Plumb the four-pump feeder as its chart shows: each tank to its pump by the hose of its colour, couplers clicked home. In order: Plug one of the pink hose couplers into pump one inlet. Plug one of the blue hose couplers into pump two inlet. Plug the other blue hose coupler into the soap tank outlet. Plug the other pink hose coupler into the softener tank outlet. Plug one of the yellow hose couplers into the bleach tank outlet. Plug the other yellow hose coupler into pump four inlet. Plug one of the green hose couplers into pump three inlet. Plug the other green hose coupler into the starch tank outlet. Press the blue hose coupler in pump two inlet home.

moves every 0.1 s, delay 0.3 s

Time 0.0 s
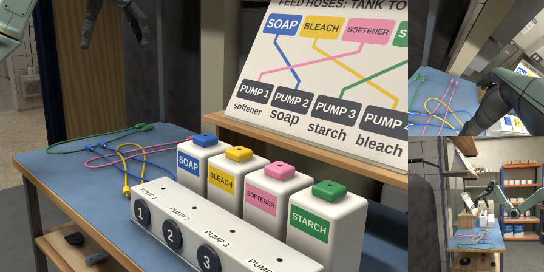C519 R447530515500600500594500533115t519487648i527625649m505626650r484626645e371542484

hold
B500500498
B501500493
B501500487
B502500480
B502500473
R501500499 B503500467
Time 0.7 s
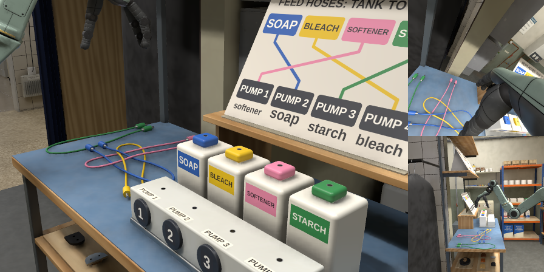C519 R448530512500600500595500532115t519487648i527625649m505626650r484626645e372542483

R500500498 B503500462
B504500456
B504500451
B505500447
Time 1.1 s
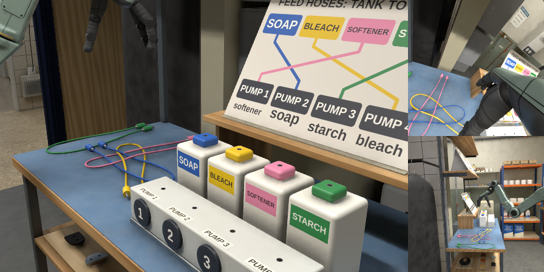C519 R454530497500600500597500524115t519487648i527625649m505626650r484626645e375542476

B505500444
B505500440
R500500499 B505500437
B506500434
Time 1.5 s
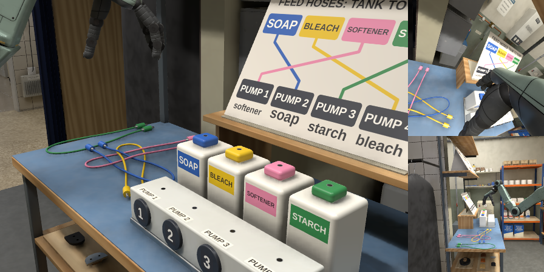C519 R460530470500600500600500508115t519487648i527625649m505626650r484626645e379542462

B506500433
B506500432
B506500432
B506500433
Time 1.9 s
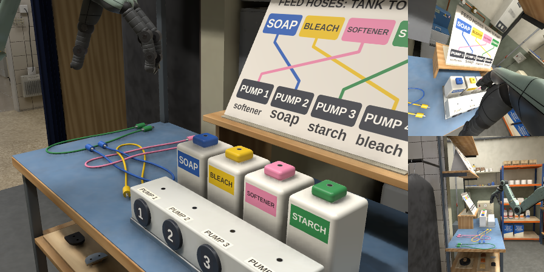C519 R462530435500600500599500489115t519487648i527625649m505626650r484626645e381542443

B506500434
B506500436
B505500438
B505500441
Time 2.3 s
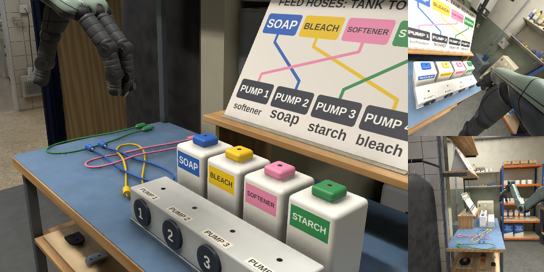C519 R457530398500600500595500468115t519487648i527625649m505626650r484626645e379542423

B505500445
B505500449
R501500501 B504500454
B504500459
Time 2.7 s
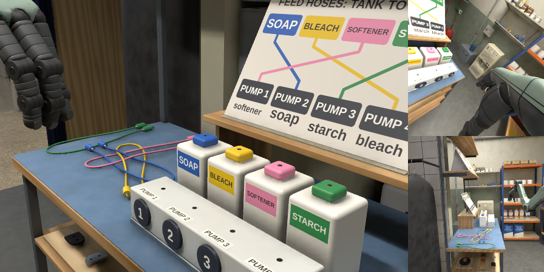C519 R445530366500600500587500451115t519487648i527625649m505626650r484626645e373542405

B503500465
B503500470
B502500476
B502500483
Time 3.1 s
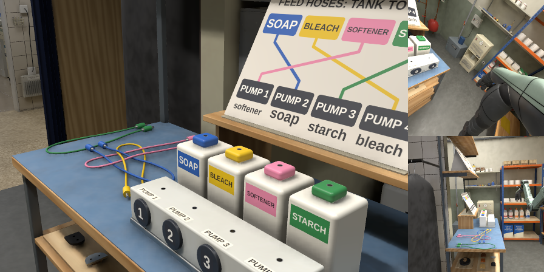C519 R433530344500600500580500440115t519487648i527625649m505626650r484626645e367542392

R501500501 B501500490
hold
B505500506
B514500519
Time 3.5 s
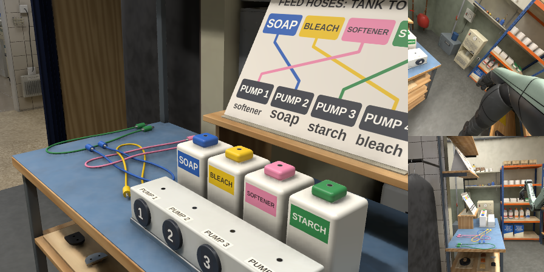C519 R426530335500600500575500434115t519487648i527625649m505626650r484626645e363542386

B523500531
R505503499 B530501541
R504502500 B536501550
R502500502 B540502554
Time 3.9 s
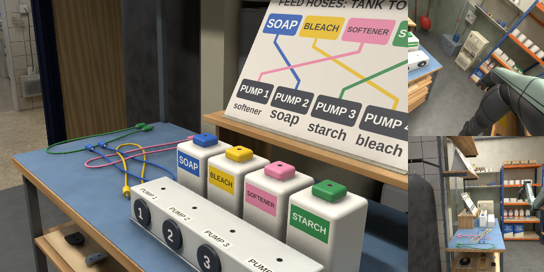C519 R430530337501600500577499436115t519487648i527625649m505626650r484626645e366542386

B542502557
B541502556
B539502552
B534501545
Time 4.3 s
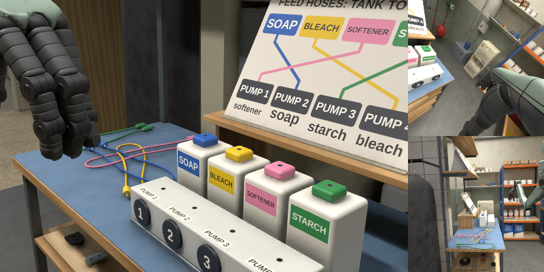C519 R459530349500600500585500448115t519487648i527625649m505626650r484626645e388542389

B527501536
R497499500 B518501526
B508500512
R497498498
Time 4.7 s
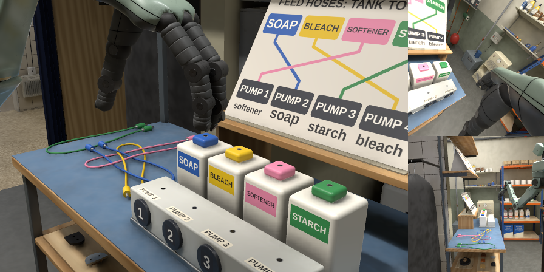C519 R488531367500600500593500462115t519487648i527625649m505626650r484626645e410542395

R497498498
hold
hold
hold
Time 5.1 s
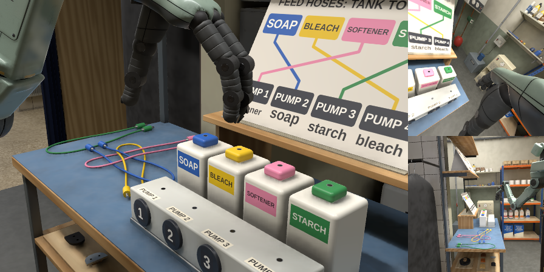C519 R494530373500600500594500467115t519487648i527625649m505626650r484626645e417542397

R500502500
R499507500e500507500
R499514500e501515500
R500521500e500521500
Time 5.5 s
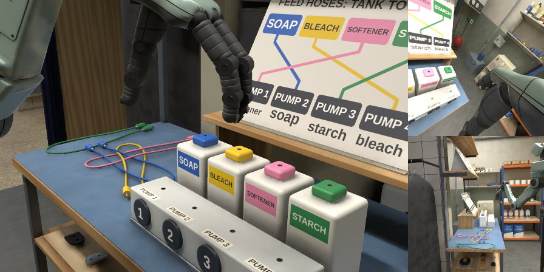C519 R495531373500600500594500467115t519487648i527625649m505626650r484626645e416542397

R501525500e498523501
R500524500e498522501
R500520500e499520500
R500519500e500519500
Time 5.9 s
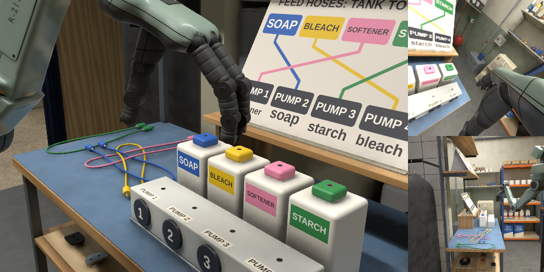C519 R494538373500600500594500467115t519487648i527625649m505626650r484626645e416548397

R500520500e500520500
R500520500e500520500
R500519500e500519500
R500518500e500519500
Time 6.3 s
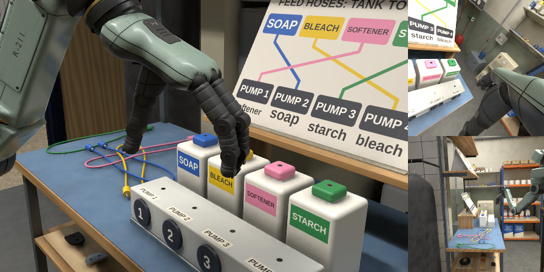C519 R494548373500600500594500467115t519487648i527625649m505626650r484626645e415557397

R500518500e501519500
R500519500e501520500
R500521500e500521500
R500519500e501520500
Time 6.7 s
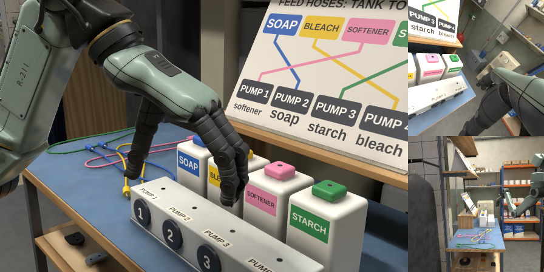C519 R494556373500600500594500467115t519487648i527625649m505626650r484626645e415566397

R500514500e503517499
R500507500e503509499
hold
hold
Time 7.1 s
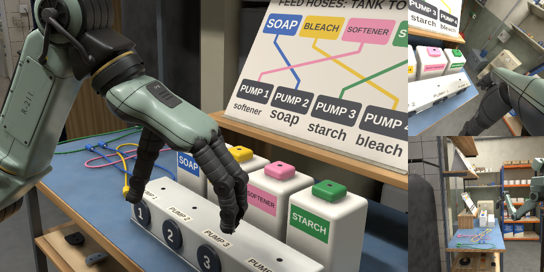C519 R494565373500600500594500467115t519487648i527625649m505626650r484626645e416575397

hold
hold
hold
Rm500498500
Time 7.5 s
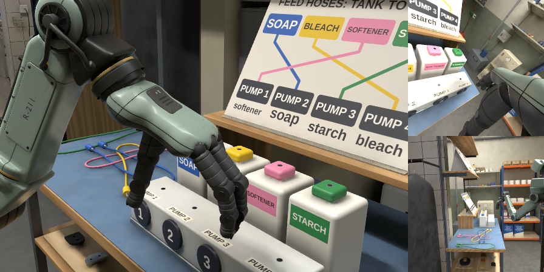C519 R494566373500600500594500467115t519487648i527625649m505626650r484626645e416577397

Ri497500500m500477498r500488501
Ri495500500m501448482r500451492
Ri493500499m502436455r501430465
Rm502453450r503440438
Rm502480464r502472445
hold
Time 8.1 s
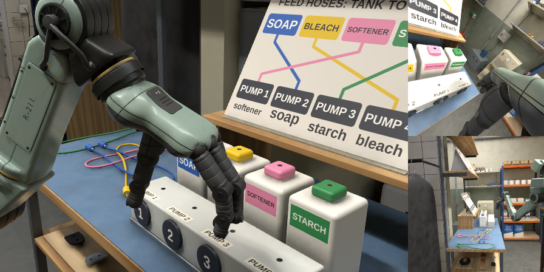C519 R494566373500600500594500467106t519487648i525625649m505599646r484607646e416577397

Rm500498492r501500491
Ri500501500m500500495
R498500504500498499500t500503501i500497500m500500496
R496500509500494497500t500507501i500494500
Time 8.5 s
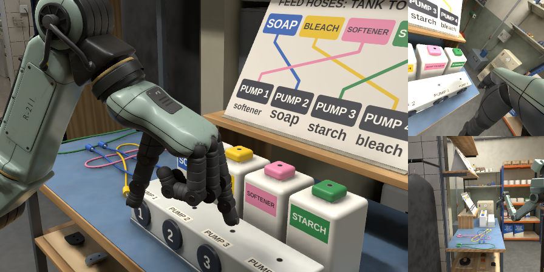C519 R494566373500600500594500467081t520487647i520621650m508553595r486548582e416577397

R493500519500489494500t500510501i500491500
R490501529500484492500t500511500i500490500
R487501537499480489500t500510500i500490500
R486501542498478487500t500510500i500489498
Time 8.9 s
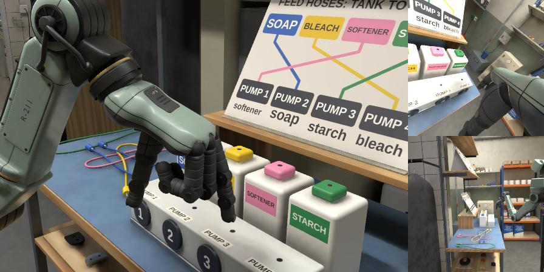C519 R494566374501600500595499469078t520488648i520619650m508553590r487548580e415579397

R486502545497478487500t500510500i500489492
R486503546497478486500t500510495i501490486
R486503546496478486500t500511488i502491483
R487504547495478485500t501510484i502492488
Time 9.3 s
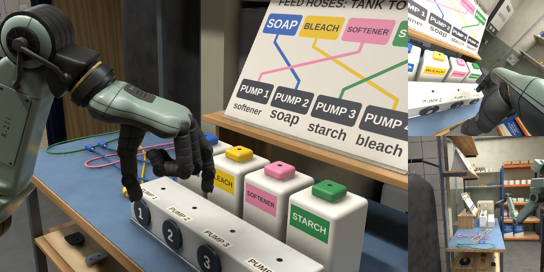C519 R489566390518598500598482499055t520504649i520604650m508553590r487548580e407588401

R488504547494479485500t501507487i501491495
R488505547493479485500t502507491i501490499
R489506547491480485500t501508495i500495500
R490507547490480486500t501510498i501496500
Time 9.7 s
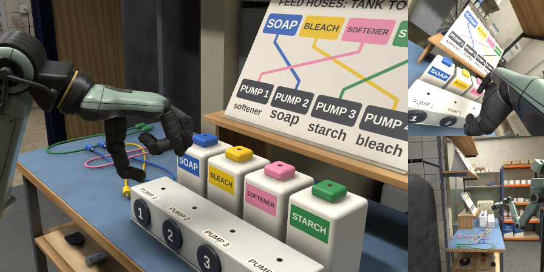C519 R484567411539592502587463533034t520518638i522590631m508552590r487548580e394598409

R490507548490480486500t500508499i500498500
R491508548489480487500t500500501i501496499r500500499
R493510548487480488500t501504497i502490496m500500497r500500497
R495511547486480489500t500499500i500500501m500501500r499500500
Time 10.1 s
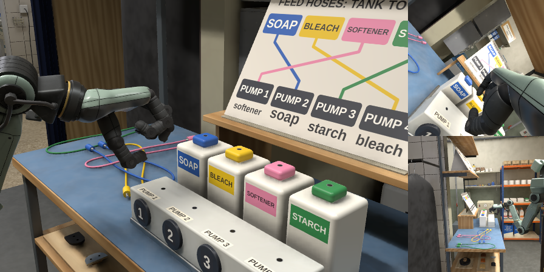C519 R480569431558582504563453562020t522528629i523581631m508552590r487548580e383605417

R497513547485480492500t500502500i499502501m500500501r500500501
R499515546485479494500t500501501i499505502
R501517544485478496500
R504519542485478499500t500501500
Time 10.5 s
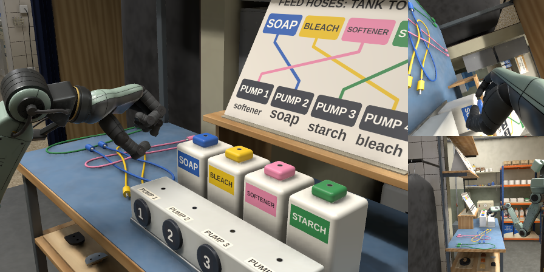C519 R478572453570571508532459586012t523533628i524574629m508553588r487548578e376607423

R509523538486478502500
R513528533487478504500
R515531524490481505500
R515531515495487505500
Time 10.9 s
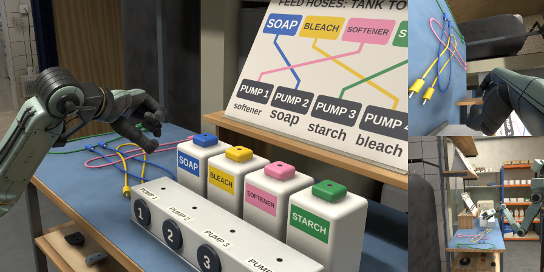C519 R478579473571569514500481598013t522533629i523579631m508552590r487548580e383605428

R511526507498493504500
R506519502499497501500
R502511500
R500505500
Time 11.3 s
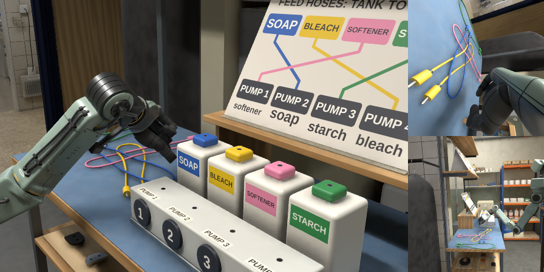C519 R484593484562576521474494596013t522534629i523579631m508552590r487548580e393600432

hold
hold
R499501499
R492509497500504501500
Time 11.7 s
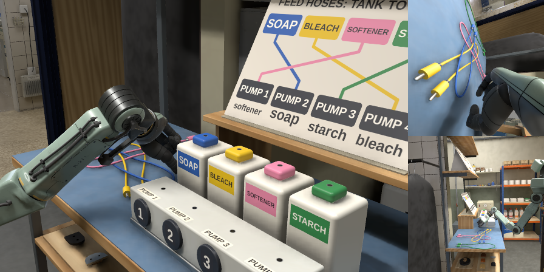C519 R485599485561576522471495596013t522533629i523579631m508552590r487548580e392600432

R485518495500507501500
R485521495501505500500
R490521496
R496518498500501500500
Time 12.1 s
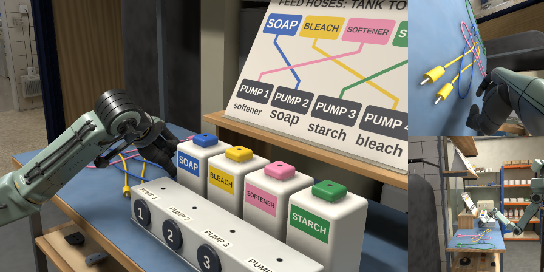C519 R483602484561577520475495597013t522533629i523579631m508552590r487548580e390601432

R499513499
R499507500
hold
Rt501503501i500497500
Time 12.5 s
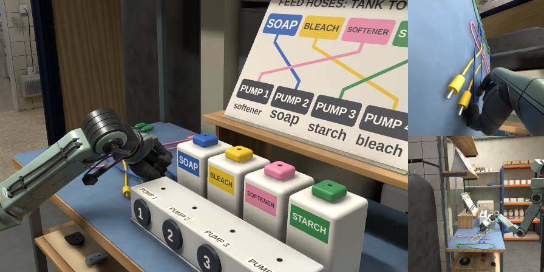C519 R480610483562577518479494598013t522534628i523579631m508552590r487548580e381606431

Rt502504501i501495500
hold
Ri501495500
Rt501502500i500495500
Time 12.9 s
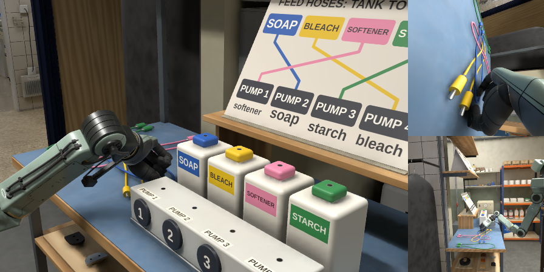C519 R479610482562577518479494598011t520535628i523578630m508552590r487548580e380606431

hold
Rt501502500i500495500
Rt501502500
R501504499i500495500
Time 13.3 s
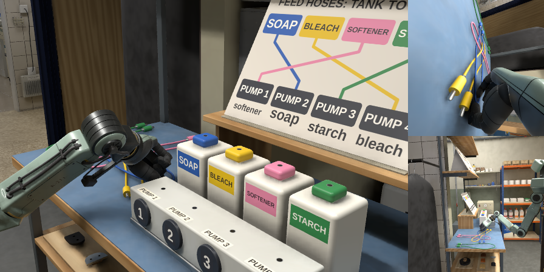C519 R479610483562577518479494598006t521538628i524574630m508552590r487548580e380606431

Rt501503500
Rt501503500i501495500
Rt501504501
Ri500496501
Rt500503500i500496500
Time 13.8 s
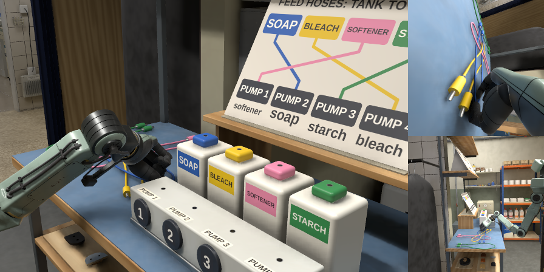C519 R479610483562577518479494598001t522541628i524570630m508552590r487548580e380606431

Rt500504500i500496501
Rt500504500i500495500
Rt500504500
Rt501505500i501495500
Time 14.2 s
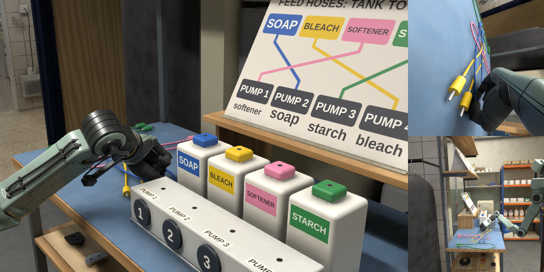C519 R479610483562577518479494598000t522544629i525567630m508552590r487548580e380606431

Rt500501499i500499500
Rt502509494i502491495m500500498r500500498
Rt503517489i504483490m500499496r500500496
Rt504523485i505478486
Rt504522486m500500496r500500496
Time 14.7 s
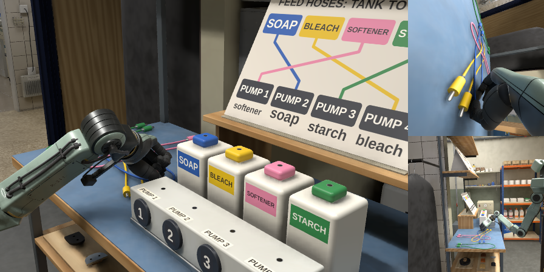C519 R479610483562577518479494598000t522547630i525567631m508552590r487548580e380606431

Rm500500496r500500497
Rm500500496r500500497
Rm500500496r500500497
Rm500500496r500501497
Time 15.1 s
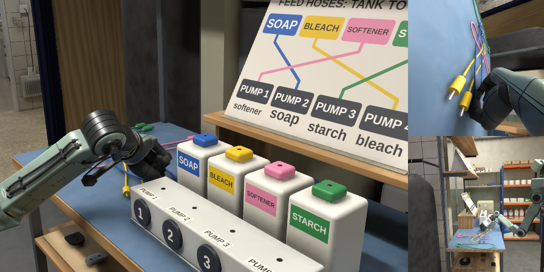C519 R479610483562577518479494598000t522548629i525566630m508552586r487548576e380606431

R501503499m500500496r500501497
R501499499m500500497r500501497
R501495500m500501497
R501492500r500501498
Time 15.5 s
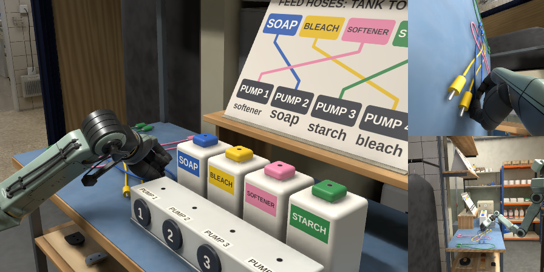C519 R479610483562577518479494598000t522548629i525566630m508552580r487549572e380606431

R500489500t503519488i504483489m500501498
R499487500t502515491i503486492m500501498r500501498
R500487500t501511494i502490495m500501498r499501498
R501487500m500501499r499502499
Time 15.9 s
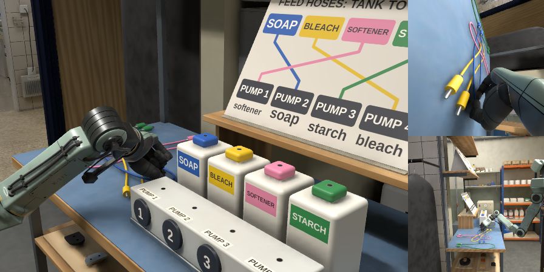C519 R480608483562577518479494598000t522547629i525565630m508553576r487550569e381605431

R501489500m500501500
R500495500m500500501
hold
hold
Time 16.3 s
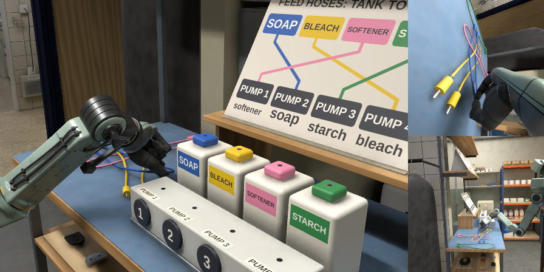C519 R479602483562577518479494598000t522547630i525566631m508554574r486551566e384604431

hold
hold
R500497500
R499492500501499500500
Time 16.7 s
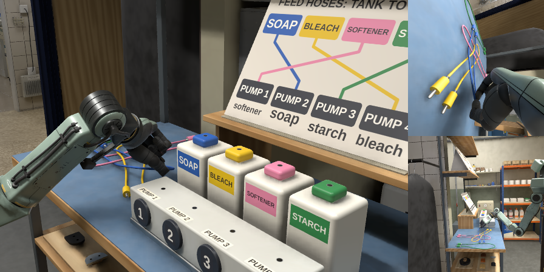C519 R479601483562577518479494598000t522547630i525566631m508554575r486552567e385604431

R499485501502499500500
R498478501503500500500
R497470502504500501500
R496465502504500502500
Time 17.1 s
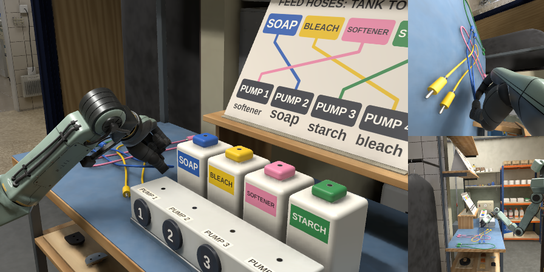C519 R479599483561577519478493597000t522547630i525566631m508554575r486552567e385604431

R496462503505500501500t502512493i502488494r500499501
R494462504506500501500i502489494
R493463505506500502500t502514492i503487493
R492463507507500502500t502513492i503488493
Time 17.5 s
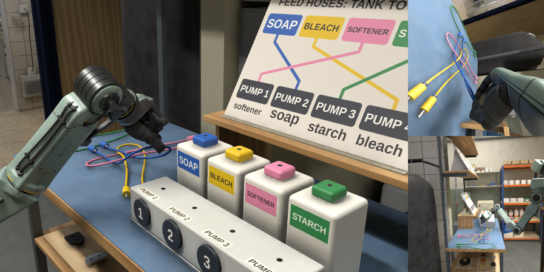C519 R478585484561576523478487597000t522547630i525565631m508554575r486552567e391601432

R491463508507500502500t501512493i502489494
R491463508508501501500t501514492i501487493
R491463508508501502500t499512493i497490494
R492463508508501502500
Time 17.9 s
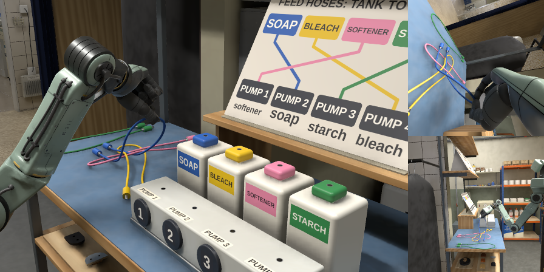C519 R474568487559575531479477595000t524547630i529565631m508554575r486551567e398597432

R493463507508502501500
R494463506508503501500t502513492i502488493
R497463504508503501500t502512493i502489494
R500463502507503501500t502513492i502488493
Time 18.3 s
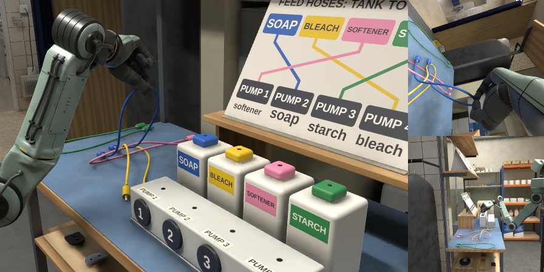C519 R471553490558572537481467593000t522547630i525565631m508554575r486551567e404593434

R502463500506504501500t503515491i503486492
R504462499506505501500t503517489i503484490
R506461498506505500500t504519488i504483489
R506462497505505500500t504522486i504481487
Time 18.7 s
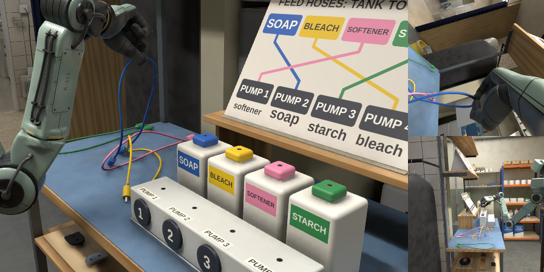C519 R469534492559569543487456589000t522547630i525565631m508554575r486551567e412587435

R506468497504505500500t504523484i504479485
R506475497504504500500
R504484498503503500500
R502490499
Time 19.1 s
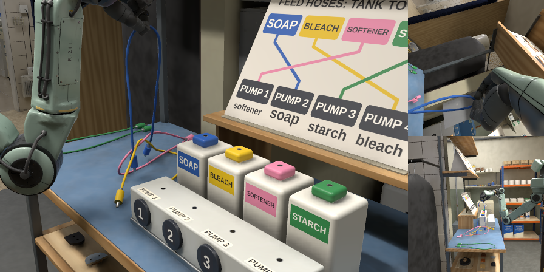C519 R472517492561566544494449586000t522547630i525565631m508554575r486551567e421577436

R500495499
hold
hold
R500500500
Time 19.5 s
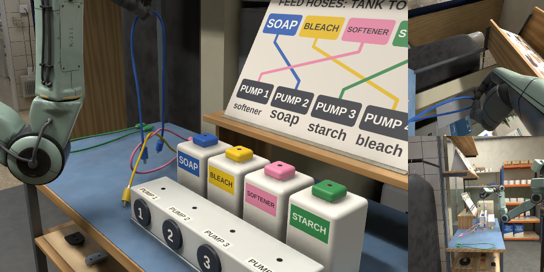C519 R474511491563564543497446584000t522547630i525565631m508554575r486551567e425572436

hold
hold
hold
hold
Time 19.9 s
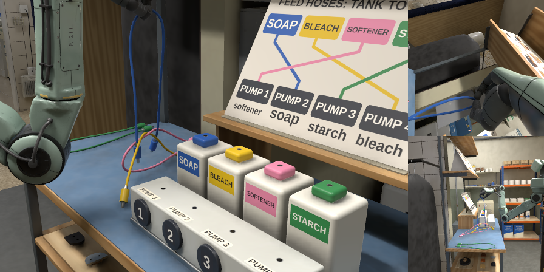C519 R474511491563564543497446584000t522547630i525564631m508554575r486551567e425572436

hold
hold
hold
hold
